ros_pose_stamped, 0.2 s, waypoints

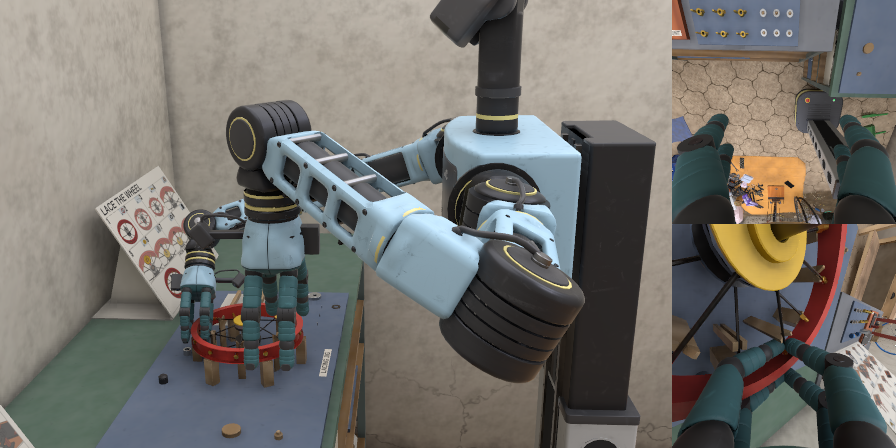R 579 -138 85, -6 68 -73, -15 72 68, 0, tips 19 -7 130, 19 8 131, -19 5 130, -19 -5 130. L 331 340 334, 0 0 -100, 0 -100 0, 112, tips 19 66 131, 19 -66 131, -19 -66 131, -19 66 131. Base. Camera 202 1058 683, 8 -95 -30, -100 -8 -2
right_pose: {position: {x: 0.5787, y: -0.1383, z: 0.0851}, orientation: {x: -0.082, y: 0.928, z: 0.364, w: 0.000}}
right_gripper: {position: 0.0000}
right_thumb: {thumb_x: 0.0186, thumb_y: -0.0065, thumb_z: 0.1301}
right_index: {index_x: 0.0186, index_y: 0.0080, index_z: 0.1309}
right_middle: {middle_x: -0.0186, middle_y: 0.0052, middle_z: 0.1298}
right_ring: {ring_x: -0.0186, ring_y: -0.0052, ring_z: 0.1297}
left_pose: {position: {x: 0.3313, y: 0.3404, z: 0.3340}, orientation: {x: -1.000, y: 0.000, z: 0.001, w: 0.000}}
left_gripper: {position: 0.1117}
left_thumb: {thumb_x: 0.0186, thumb_y: 0.0661, thumb_z: 0.1310}
left_index: {index_x: 0.0186, index_y: -0.0661, index_z: 0.1310}
left_middle: {middle_x: -0.0186, middle_y: -0.0661, middle_z: 0.1310}
left_ring: {ring_x: -0.0186, ring_y: 0.0661, ring_z: 0.1310}
base: {forward: 0.0000, left: 0.0000, turn_left: 0.000}

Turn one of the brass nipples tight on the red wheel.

right_pose: {position: {x: 0.5794, y: -0.1359, z: 0.0868}, orientation: {x: -0.122, y: 0.949, z: 0.291, w: 0.031}}
right_thumb: {thumb_x: 0.0186, thumb_y: 0.0030, thumb_z: 0.1256}
right_index: {index_x: 0.0186, index_y: -0.0090, index_z: 0.1214}
right_middle: {middle_x: -0.0186, middle_y: -0.0083, middle_z: 0.1223}
right_ring: {ring_x: -0.0186, ring_y: 0.0083, ring_z: 0.1222}
left_pose: {position: {x: 0.3313, y: 0.3403, z: 0.3340}, orientation: {x: -1.000, y: 0.000, z: 0.001, w: 0.000}}
